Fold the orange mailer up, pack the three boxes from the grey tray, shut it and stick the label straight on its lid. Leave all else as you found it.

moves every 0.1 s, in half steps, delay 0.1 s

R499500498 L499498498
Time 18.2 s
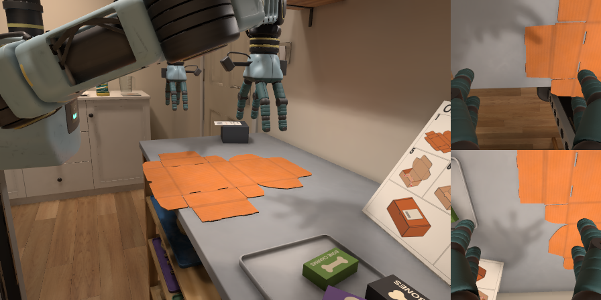C516 R514528414500600500465500594112t519434631i519566631m481566631r481434631e484486344 L453537523500600500535500406112t519566631i519434631m481434631r481566631e379495537

R499494498 L499494498
R499480498e501482502 L499480498e503480501
R498462497e501462502 L499462498e503462501
R498444497e501446502 L498444497e503444501
R498434497e499440503 L498434497e502438499
R498432497e501442504 L498432497e503440498
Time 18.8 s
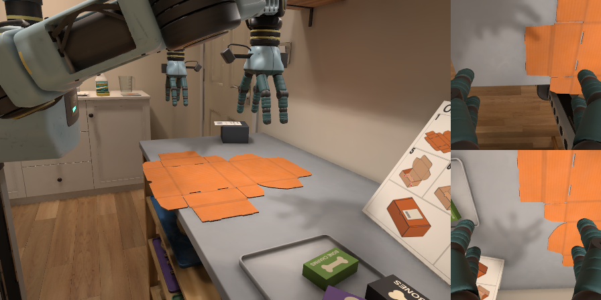C516 R514522414500600500465500594112t519434631i519566631m481566631r481434631e484479344 L453531523500600500535500406112t519566631i519434631m481434631r481566631e379488536

R499438498e501444504 L499438498e504442499
R499450498e501448502 L499448498e503446501
R499466498e503460501 L499466498e501456502
Re501478497
hold
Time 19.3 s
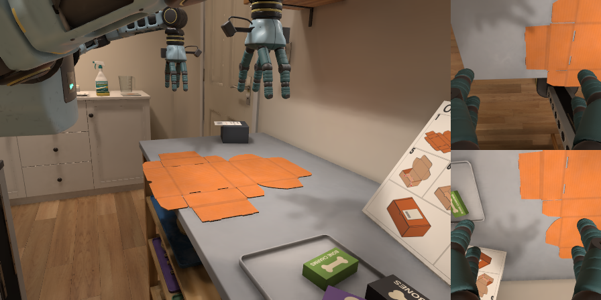C516 R514512414500600500465500594112t519434631i519566631m481566631r481434631e484470344 L453521523500600500535500406112t519566631i519434631m481434631r481566631e379479536

hold
hold
B496503501
B485510503
B472518506
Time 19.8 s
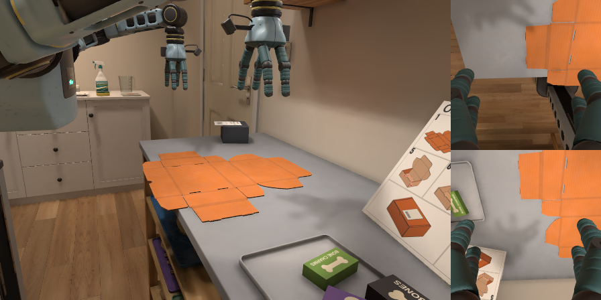C516 R514512414500600500465500594112t519434631i519566631m481566631r481434631e483469344 L452520523499600500535500406112t519566631i519434631m481434631r481566631e378478537

B462525508
B458528509
B460526509
B469520507
B482512504
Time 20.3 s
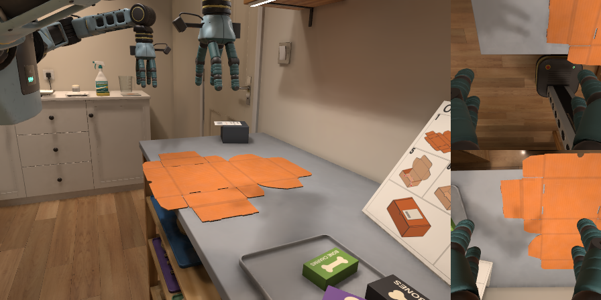C516 R486510424501600500462501593112t519434631i519566631m481566631r481434631e460469353 L421520531501600500538499408112t519566631i519434631m481434631r481566631e348478542

hold
hold
hold
hold
hold
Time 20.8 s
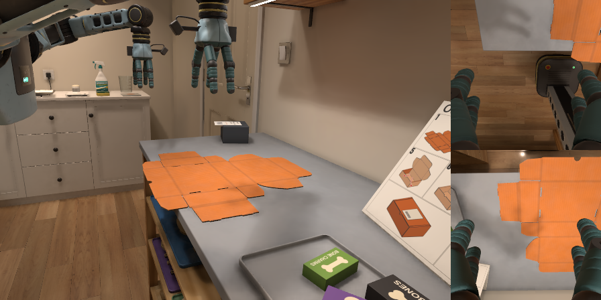C516 R487512424500600500462500592112t519434631i519566631m481566631r481434631e459469354 L422520531500600500538500408112t519566631i519434631m481434631r481566631e346478542

hold
hold
hold
hold
R494500502503496501500
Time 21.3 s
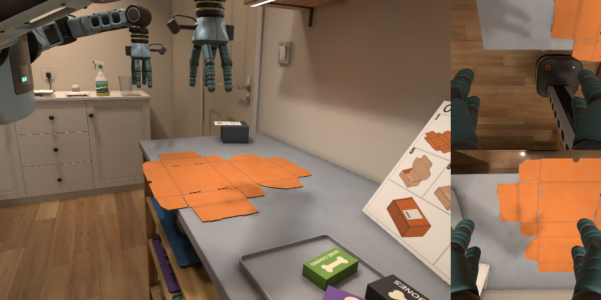C516 R487511424500600500462500592112t519434631i519566631m481566631r481434631e458469354 L421520531500600500538500408112t519566631i519434631m481434631r481566631e346478542

R487506514511488505500
R477514530520476511500e503512498
R468522552534462518500e505518497
R457524571549448522500e506526491
R445518589566438522500e509536489
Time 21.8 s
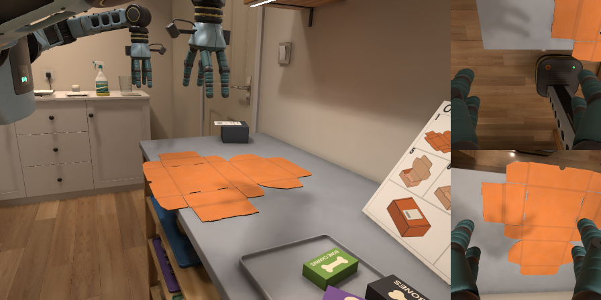C516 R483514430493599511449486585112t519434631i519566631m481566631r481434631e459471354 L421520531500600500538500408112t519566631i519434631m481434631r481566631e346478542

R438506604584434519500e509542484
R435490613601434515500e508548480
R443468618615442508500e507552478
R462448614625458498500e506558477
R491430603632480486500e503564473
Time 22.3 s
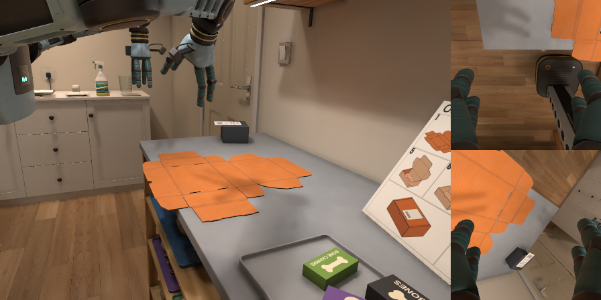C516 R469511456465569563424439524112t519434631i519566631m481566631r481434631e461481350 L421520531500600500538500408112t519566631i519434631m481434631r481566631e346478542

R530420586631506475500e499568467
R578416563623538466500e497568468 Le504498499
R623426536603568463500e495568472
R662450505575594465500e493566476
R683490473542610473500e491560477
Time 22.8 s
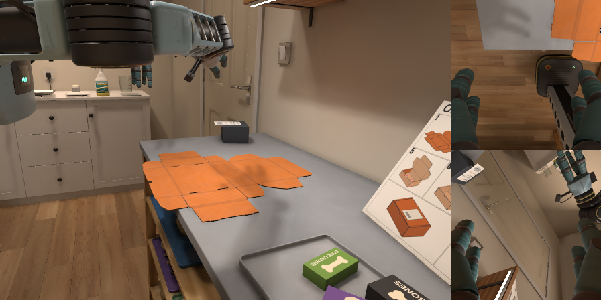C516 R482495471487511599413451494112t519434631i519566631m481566631r481434631e461490346 L421520531500600500538500408112t519566631i519434631m481434631r481566631e346478542

R683540441507616483500e490560482
R663586416477610494500e490556485
R631630397451598510500e488554486
R587660391434580524500e489550491
R544668392430562536500e489544491
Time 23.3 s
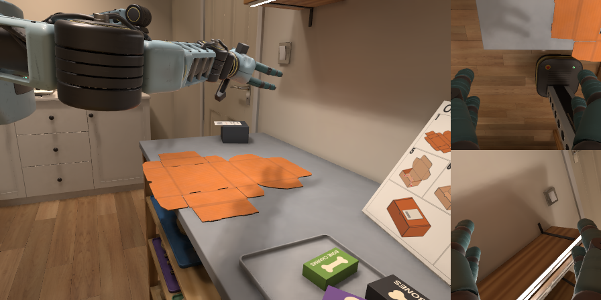C516 R519510455561517578431463562112t519434631i519566631m481566631r481434631e458503341 L421520531500600500538500408112t519566631i519434631m481434631r481566631e346478542

R506660401432544545500e491540497
R478644413439530549500e492536498
R461622427448518548500e492530498
R454596442458512541500e494524502
R459568455468506532500e495520503
